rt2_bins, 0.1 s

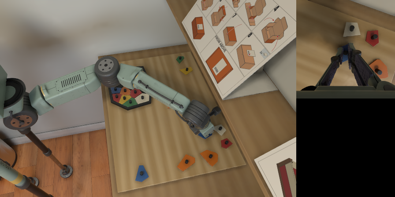R 916 -230 42, 42 10 -90, 23 -97 0, 12. Base. Camera 542 -578 859, 19 58 -80, 95 -31 0

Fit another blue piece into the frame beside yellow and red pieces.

0 123 127 139 128 128 128 238 128 128 128
